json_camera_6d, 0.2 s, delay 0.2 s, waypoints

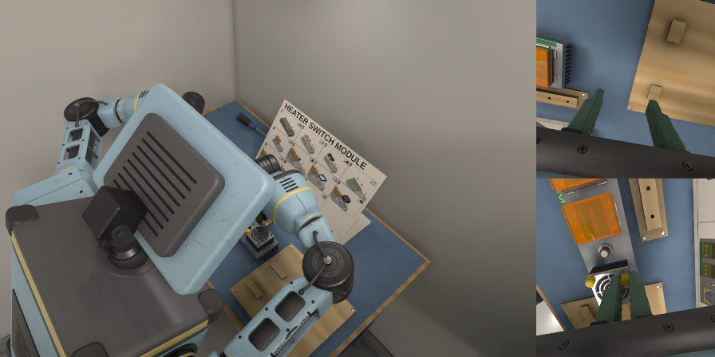R -18 116 1037, -3 65 76, 79 -45 42, 11. L -223 -64 1151, -3 65 76, -62 -61 49, 55. Base. Camera 973, 4 -64 -76
{"right": {"position": [-0.018, 0.116, 1.037], "rotation": [-0.615, -0.611, 0.498, 0.788, -0.453, 0.418], "gripper": 0.011}, "left": {"position": [-0.223, -0.064, 1.151], "rotation": [-0.781, 0.463, -0.420, -0.624, -0.608, 0.490], "gripper": 0.055}, "base": [0.000, 0.000, 0.000]}

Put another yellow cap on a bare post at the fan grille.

{"right": {"position": [-0.019, 0.121, 1.043], "rotation": [-0.620, -0.612, 0.490, 0.783, -0.452, 0.427], "gripper": 0.000}, "left": {"position": [-0.223, -0.064, 1.151], "rotation": [-0.783, 0.456, -0.422, -0.621, -0.614, 0.488], "gripper": 0.055}, "base": [0.000, 0.000, 0.000]}
